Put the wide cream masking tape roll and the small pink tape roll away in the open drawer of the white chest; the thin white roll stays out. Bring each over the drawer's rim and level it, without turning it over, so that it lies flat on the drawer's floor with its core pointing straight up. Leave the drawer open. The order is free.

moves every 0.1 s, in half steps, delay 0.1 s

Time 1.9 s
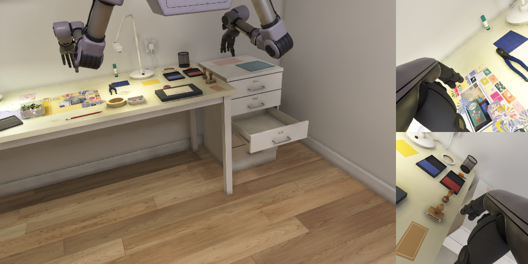C528 R536592650500600500463500593096t515488623i526605624m505606625r484606622l460602603e580567557 L340592622500600500537500407096t515512623i526395624m505394625r484394622l460398603e393561534

hold
B500498505
B501493519
B503486536
B504480551
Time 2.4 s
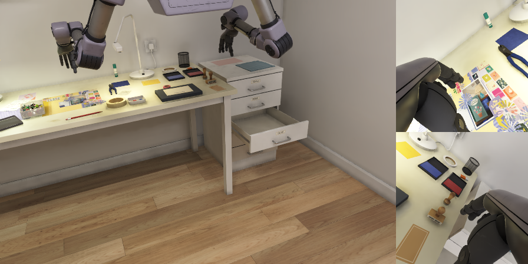C528 R533592652500600500460500592096t515488623i526605624m505606625r484606622l460602603e580567560 L338592617500600500540500408096t515512623i526395624m505394625r484394622l460398603e394561532

B505477561
B506476565
B505477561
B504480553
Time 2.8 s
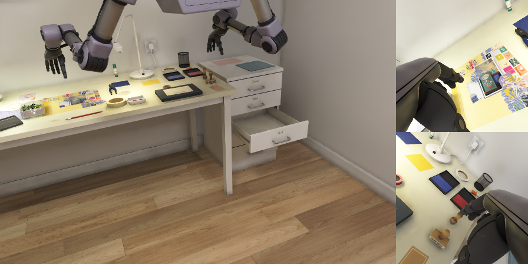C528 R518592663500600500444500583096t515488623i526605624m505606625r484606622l460602603e580567579 L332592593500600500556500417096t515512623i526395624m505394625r484394622l460398603e401561520

B503486537
B502492520
hold
hold
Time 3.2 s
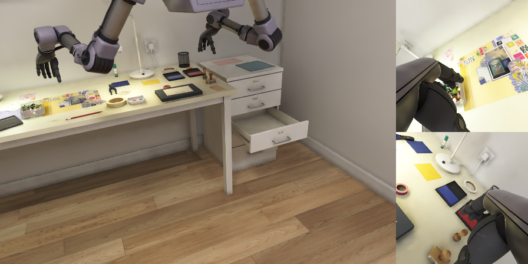C528 R509592668500600500436500577096t515488623i526605624m505606625r484606622l460602603e578567593 L331592581500600500564500423096t515512623i526395624m505394625r484394622l460398603e408561513

hold
hold
hold
R498502501 L503502501
R487508501500494500500t500503501i500497501m500496500r500496500l501497501 L512506508500506500500t500497501i500503501m500504500r500504500l501503501
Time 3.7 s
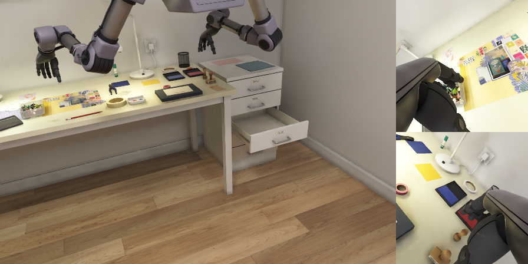C528 R509592668500600500437500577096t515488623i526605624m505606625r484606622l460602603e578567593 L330592581500600500563500423096t515512623i526395624m505394625r484394622l460398603e408561514

R474514500500488500500t500507501i499493501m500493500r501493500l501495503 L522514517500512500500t500493501i499507501m500507500r501507500l501505503
R459522499500480500500t500510501i499490501m500490500r501490500l501493503 L534522525500518500500t500490501i499510501m500510500r501510500l501507503
R449526501500476500500t500511500i499490500m500490500r501490500l501494503 L543528532500522500500t500489500i499510500m500511500r501510500l501506503
R442530500500472500500t500510500i499491500m500489500r501490500l501495502 L549530536500526500500t500490500i499509500m500511500r501510500l501505502
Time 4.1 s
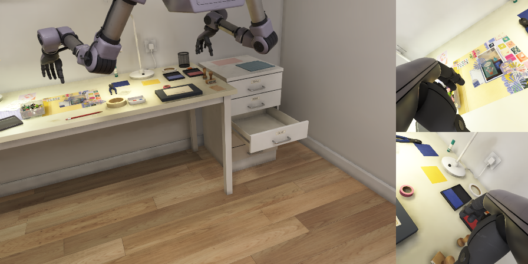C528 R504595668500600500430500572088t515495624i525598626m505599625r485599622l461597606e571570592 L335595584500600500557500418088t515505624i525402626m505401625r485401622l461403606e410562515

R440530500500472500500t500510500i499490500m500489500r501490500l501494502 L551530540500526500500t500490500i499510500m500511500r501510500l501506502
R437532499500472500500t500511500i499490500m500489500r501489500l502492502 L553530541500526500500t500489500i499510500m500510500r501511500l502508502
R437532499501472502500t500511500i499490500m500489500r501489500l502491501 L555532540500528500500t500489500i499510500m500511500r501511500l502509501
R436530498501470502500t500511500i499490500m500489500r501489500l502490501 L555532540502528499500t500489500i499510500m500511500r501511500l502510501
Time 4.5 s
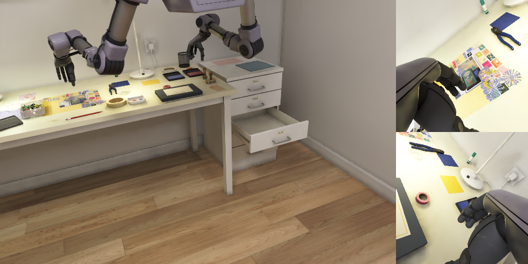C528 R491602668501600500417501556062t515508624i524585626m505585625r486585622l463589609e555574592 L346601592499600500540500408062t515492624i524415626m505415625r486414622l463411609e416565520

R438528497500470500500t500510500i499489500m500489500r501489500l502491500 L553530541501528497500t500499500i500503500m500503500r500505500l502508500
R436530498500472500500t500509500i499495500m500495500r500495500l502490500 L554528543499528498500t500492499i500504499m500502499r500505500l502508500
R439530499500472500500t500502500i500495500m500495500r500495500l501496500 L554528543500526500500t500501500i500503500m500502500r500501500l500501500
R440528496500472500500t500503500l501495500 L553528541500526500500t500498500i500505500m500505500r500503500l500501500
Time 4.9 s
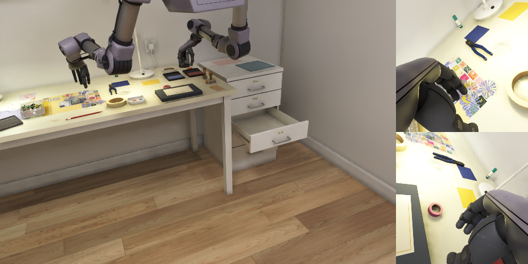C528 R477608668500600500407500536037t515521624i523573626m505573625r487573622l466576609e541575594 L358608601500600500520500402046t515484624i523423626m505423625r487424622l466423609e422567526

R438528495500472500500i500496499m500498499 L556530542500528500500t500499500i500501500m500500501r500502500l501503500
R436528496501472502500t501511498i499493498m500497499 L552526544500528500500t501484497i499507498m500503499
R438530497501472502500t500501500i500499500m500500501 L553530541500526500500t500499500i500501500m500501500l500501500
R440530496500472500500i500502501m500500501 L555530540502526499500t500502500i500499500m500501500l500501500
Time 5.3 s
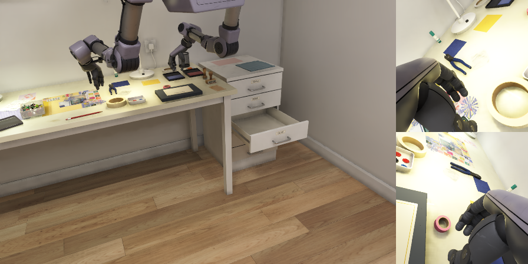C528 R463615667500600500401500515028t515525624i522568625m505569625r487570622l467571609e528573597 L370614610500600500499500400036t515478624i523428625m505426625r487427622l466426609e428566534

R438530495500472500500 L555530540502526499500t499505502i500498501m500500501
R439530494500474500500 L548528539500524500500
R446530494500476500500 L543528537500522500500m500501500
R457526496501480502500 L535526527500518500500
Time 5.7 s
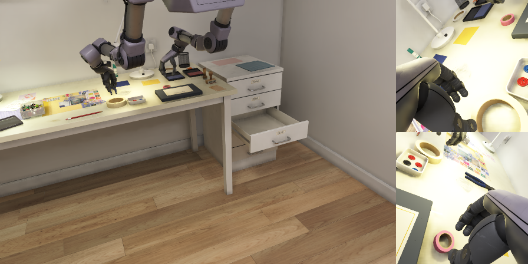C528 R450622666500600500400500494030t515524624i522570626m505570626r487570622l467571609e516568603 L381621619500600500480500402036t515479625i523428625m505427626r487427622l466427609e432565541

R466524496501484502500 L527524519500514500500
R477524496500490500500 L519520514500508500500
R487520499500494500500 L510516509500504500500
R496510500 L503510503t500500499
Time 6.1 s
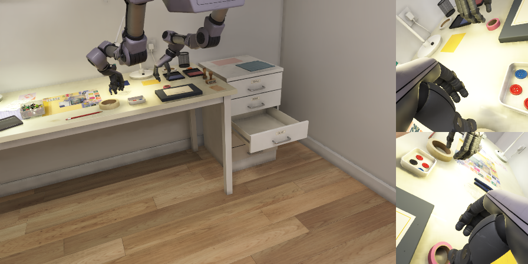C528 R442627665500600500402500482030t515524624i522570626m505570626r487570622l467571609e509563607 L387626624500600500470500405036t515479625i523428625m505428625r487427622l467427609e433563546

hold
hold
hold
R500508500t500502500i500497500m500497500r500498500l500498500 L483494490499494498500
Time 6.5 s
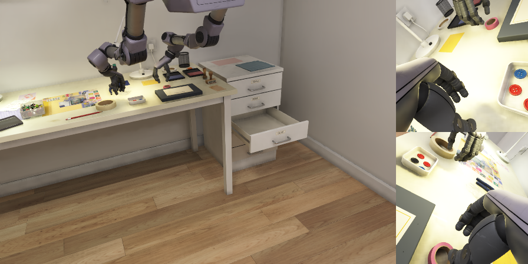C528 R442629665500600500402500481030t515524624i522570626m505570626r487570622l467571609e508563608 L388627624500600500469500405036t515479624i523428625m505428625r487427622l467427609e433562547

R499516498t500505500i500495500m500495500r500495500l501495500 L464490480501486497500
R499518496t500504499i500497499m500499499l501495500 L451494474500482500500
R501518497t501514497i499492498m500496499 L448504473500480500500
R502518499t500501500i500499500m500498500 L457522479500484500500
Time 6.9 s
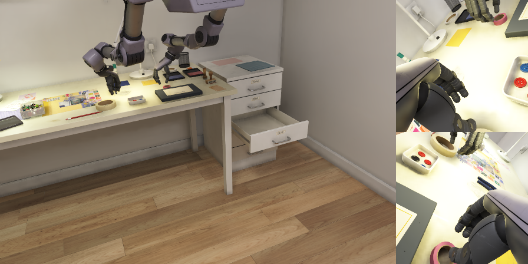C528 R442631665500600500402500481023t515528624i522566626m505566625r488566622l468567609e508562608 L381626621500600500477500403036t515479624i523428625m505428625r487427622l467427609e430563544

R500516500t500504499i500497499m500498499 L471536486500490500500
R500512500t501511496i499493498m500496498 L486540493500494500500
R500512500t500497501i500502500m500501500 L495534498
R500510500m500501501 L497528499
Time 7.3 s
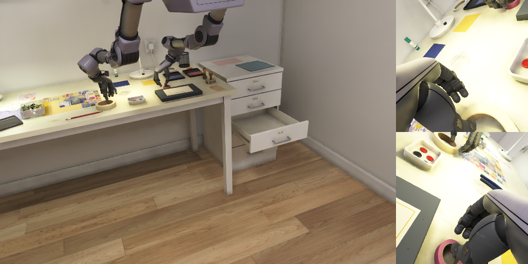C528 R442635665500600500402500481011t516536622i522560624m505563624r488565622l468566609e508562609 L375633618501600500486500401036t515479624i523428625m505428625r487427622l467427609e426562543

R500508500t499491503 L497522499
Ri500502501
hold
hold
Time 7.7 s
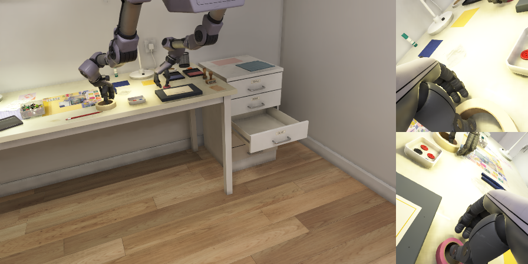C528 R442636665500600500402500481019t515530624i522565625m505564625r488565622l468566609e507561610 L374637618501600500486500401036t515479624i523428625m505428625r487427622l467427609e424560544

hold
R500502500
R500504500
R502508499
R502510499
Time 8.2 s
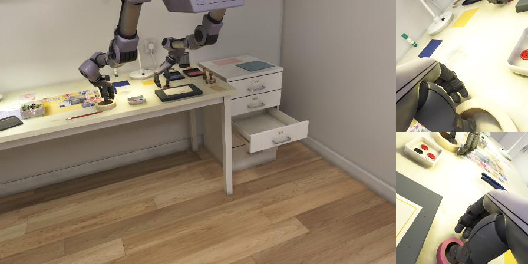C528 R442637665500600500402500481020t515530624i522565625m505564625r488565622l468566609e507561610 L374637617501600500486500401036t515479624i523428625m505428625r487427622l467427609e424560544

R500510500
R498510501
R500510500
R501500497t499500500
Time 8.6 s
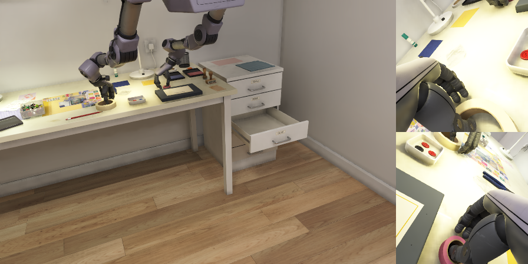C528 R442639665500600500402500481020t516529624i522565625m505564625r488565622l468566609e507561611 L374637618501600500486500401036t515479624i523428625m505428625r487427622l467427609e424560544

Rt498500500
hold
hold
hold
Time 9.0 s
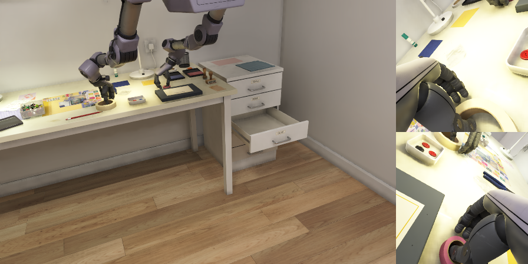C528 R442639664500600500402500481020t515529624i522565625m505564625r488565622l468566609e507561610 L374637617501600500486500401036t515479624i523428625m505428625r487427622l467427609e424560544

hold
Rt500503500i500497500m500498500r500496500l501497500 Lt500498500i500504500m500503500r500503500l501503500
R500498500502500499500i500499499m500500501r501494500l501494500 L500500500501500502500t500496500i499505500m500505500r500505500l501505500
Rt501507498i500496499m500499500 Li499505500m500505500r500505500l501505500
Rt501512497i500494499m500497499r500496500l501496500 Lt500496500i499506500m500505500r500505500l501505500
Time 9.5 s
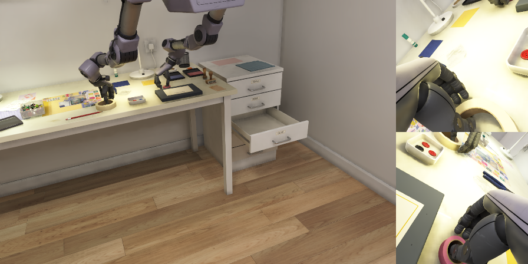C528 R442638664500600501402500481016t515532624i522563625m505563625r488561622l469562609e507561610 L374637617500600500486500401029t515476624i522432626m505431625r487431622l467431609e424561544

Rt501513496i499493499 Li499506500m500505500r500505500l501505500
Rt500498502i500501501m500498501r500497500l501497500 Lt500497501i499506500m500505500r500505500l501505500
Rt500492502m500497501r500494500l501495500 Lt500497501i499506500m500505500r500505500l501505500
Rm500496501l501495500 Lt500496500i499506500m500505500r500505500l501505500
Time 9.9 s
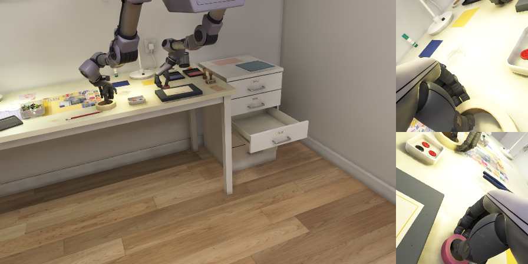C528 R442638664500600501402500481007t515538623i522560625m505561625r488557622l470558609e507561610 L374637617500600500486500401019t515473625i522439626m505438625r488437622l469437609e425561544

Rm500494499r500495500l501495500 Lt500494500i499506500m500505500r500505500l501505500
Rm500494499 Lt500494500i499507500m500506500r500505500l501505500
Rm500494500 Lt500499500i500502500m500506500r500505500l501505500
Ri500499500m500498500r500501500l500501500 Li500501499m500506500r500505500l501505500
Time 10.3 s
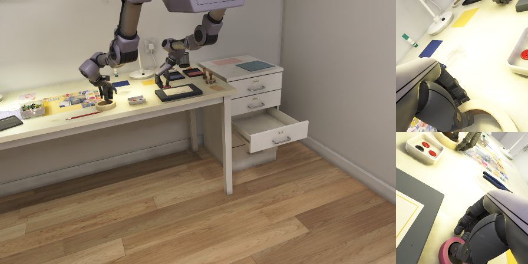C528 R442638664500600501402500481010t515532624i522561625m505555625r489551622l471553610e507561610 L374637618500600500486500401010t515469625i521444627m505443626r488442622l470442609e425561544

Rt500506499i500496499 Lt501489497i499508497m500502498r501507500l501507500
Rt501512497i499493498m500499498 Lt502475492i499514495m500503497r501507500
Rt501515495i499492497m500498498r500499500l500499500 Lt503471490i499515495m500504497
R500498500t500507498i500497499l500499500 L502496499t503473490i499515494m500506497r500504498
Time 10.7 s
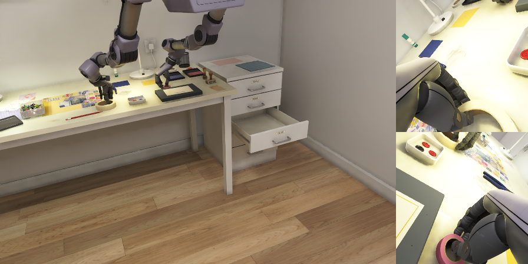C528 R442638664500600501402500481002t516538623i521557624m505553625r489552622l471553610e507561610 L374637617500600500486500401007t514468625i521445626m505445625r489450623l471450610e425561544

R502484499t500505499m500496499 L505478496i499516493r500506497
R506468498m500496498 L512458487500502500500i499517493
R516456491500502500500i500497499 L528446467498504501500t504473489r500504498
R527448482500504500500t501506498m500496498l500499500 L546446447498506501500t504471488i499518493m500506497
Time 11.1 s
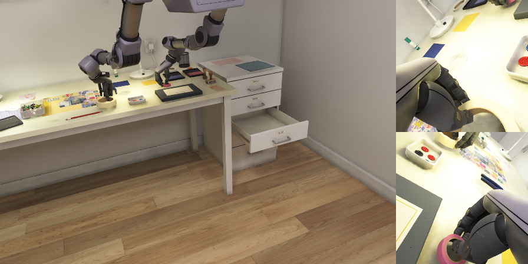C528 R443634664500600501402500481002t515538623i521557624m505553625r489551622l471553609e508563608 L376631615500600501485500401006t515467625i521445626m505445625r489451622l471451609e427563541

R543452472500506500500t501508497i500496499 L560458430499506498500t504469486i498520491m500507496r500504498
R552462468500508500500t501509497i500495499m500495498 L564472424499506498500t504467485i498522490m500508496
R561470465498510501500t501510497 L566478422499508498500
R565480463498510501500i500494498 L566486422499510498500
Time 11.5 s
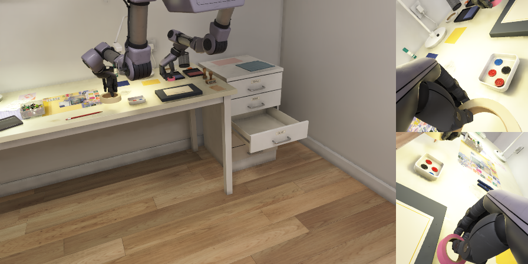C528 R452624658500600501401500486001t515538623i521556625m505553625r489551622l471552609e517570598 L389622601499600500481500402006t515466625i521445627m505446625r489451622l471451609e439572526

R567486462500510500500m500494498r500499500 L567492421499508498500
R566490461499508498500 L567496421499508498500
R566494461497508499500 L567496421499508498500
R565494463498510501500 L568498423499508498500
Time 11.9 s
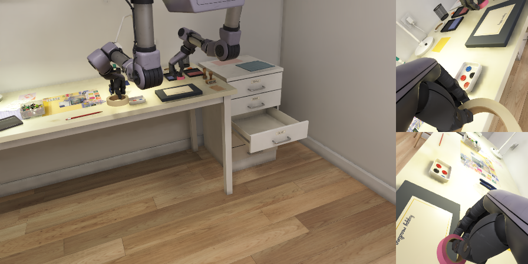C528 R467621650500600501400500493001t515538624i521556625m505553625r489550622l471552609e530575586 L403620583499600501475500403006t515466625i521445626m505446625r489451622l471451609e452576509

R559496465500510500500 L566500424499508498500
R552498468500508500500 L563500425497508499500
R543500474500506500500 L554500435498508501500
R536500481499504498500 L544500450500506500500
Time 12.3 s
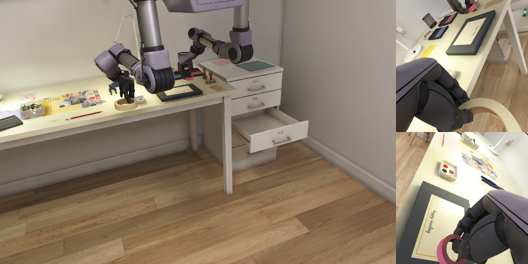C528 R479620642499600501400499500001t515538624i521556625m505553625r489550622l471552609e543576577 L417620567499600500470500405006t515466625i521445626m505446625r489451622l471451609e463575492

R526500485 L534500461499504498500
R517500489500502500500 L521500472499504498500
R509500494 L510500487
hold
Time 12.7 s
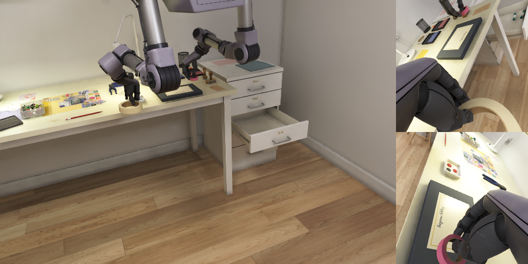C528 R484620639500600501400500502001t515538624i521556625m505553625r489550622l471552609e550576573 L423620559500600500466500406006t515466625i521445626m505446625r489451622l471451609e469572482

hold
hold
hold
B498495498
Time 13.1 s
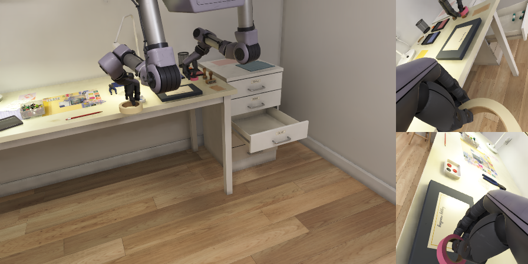C528 R484620639500600501400500502001t515538624i521556625m505553625r489550622l471552609e550576573 L423620559500600500466500406006t515466625i521445626m505446625r489451622l471451609e470572481

B495487495
B492477492
B489467490
B485458487
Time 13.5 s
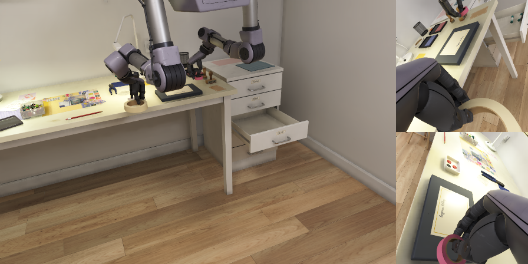C528 R490620641500600501400500503001t515538624i521556625m505553625r489550622l471552609e556576574 L428620562500600500465500406006t515466625i521445626m505446625r489451622l471451609e474572484

B483452484
B481447482
Rt501511496m500493496r500499500l500499500 B479443480
B477438479
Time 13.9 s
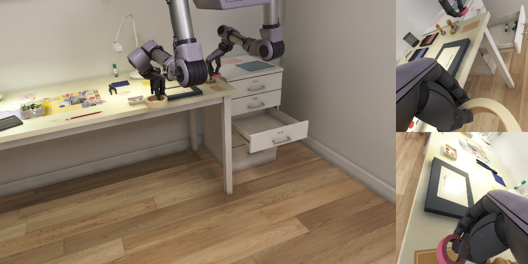C528 R519620650500600501400500509001t515538624i521556625m505553625r489550622l471552609e578576579 L453620574500600500460500408006t515466625i521445626m505446625r489451622l471451609e492572492

B477437479
B476436478
B477438479
B478439479
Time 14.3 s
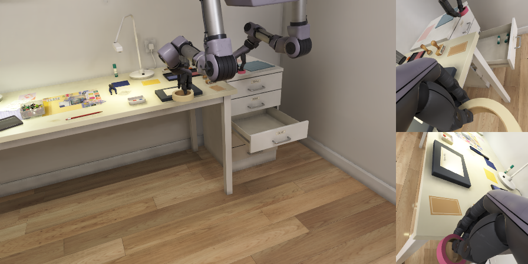C528 R551620657500600501401500514001t515538623i521556625m505552625r489549622l471551609e608576583 L481620586500600500455500411006t515466625i521445626m505446625r489451622l471451609e517572503

B480443481
B481449483
B484456485
B487463487
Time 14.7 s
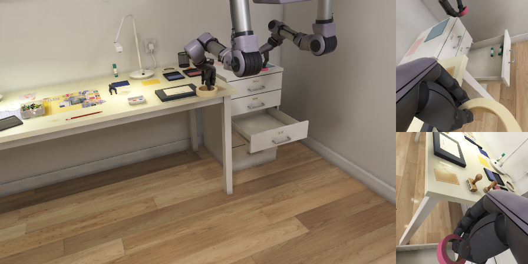C528 R587620663500600501402500521001t515538623i521556625m505552625r489549622l471551609e636576586 L512620596500600500449500414006t515466625i521445626m505446625r489451622l471451609e540572511

B490471490
B493481494
B496491497
Lt503467485m500507497
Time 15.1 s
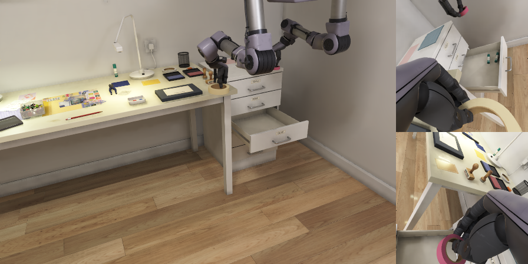C528 R601620665500600501403500523001t515538623i521556625m505552625r489549622l471551609e651576586 L525620600500600500447500415006t515466625i521445626m505446625r489451622l471451609e552572514

hold
hold
hold
hold
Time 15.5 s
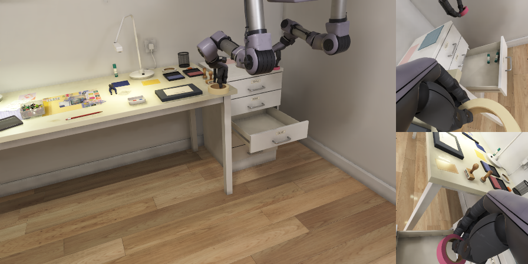C528 R601620665500600501403500523001t515538623i521556625m505552625r489549622l471551609e651576586 L524620600500600500447500415006t515466625i521445626m505445625r489451622l471451609e553572514

R500502500 L500502500
R500510500e500510500 L500510500e500510500
R500520500e500522500 L500520500e500522500
R500530500e500532500 L500528500e500532500
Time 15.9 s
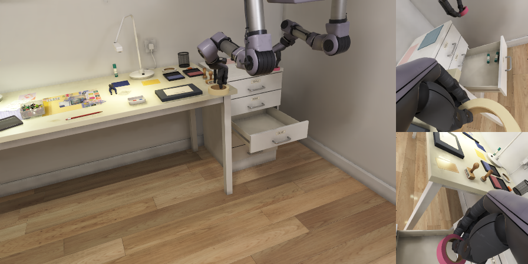C528 R601621665500600501403500523001t515538623i521556625m505552625r489549622l471551609e651577586 L524621600500600500447500415006t515466625i521445626m505445625r489451622l471451609e553573514

R500538500e500538500 L500536500e500538500
R500548500e500542500 L500546500e500542500
R500550500e500542500 L500550500e500542500
R500550500e500542500 L500550500e500544500
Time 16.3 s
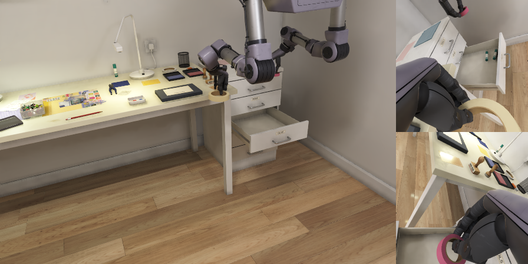C528 R601631665500600501403500523001t515538623i521556625m505552625r489549622l471551609e651585586 L524630600500600500447500415006t515466625i521445626m505445625r489451622l471451609e553580514

R500542500e500542500 L500542500e500542500
R500540500e500542500 L500540500e500542500
R500542500e500542500 L500542500e500542500
R500542500e500540500 L500542500e500540500
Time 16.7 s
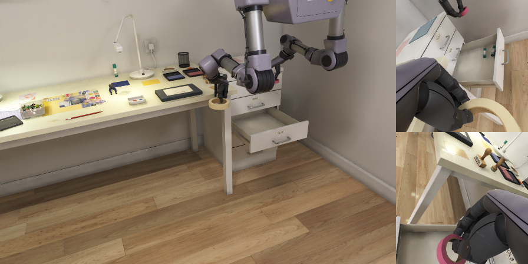C528 R601639665500600501403500523001t515538623i521556625m505552625r489549622l471551609e651594586 L524639600500600500447500415006t515466625i521445626m505445625r489451622l471451609e553590514

R500540500e500540500 L500540500e500540500
R500538500e500540500 L500538500e500540500
R500540500e500542500 L500540500e500542500
R500542500e500542500 L500542500e500542500
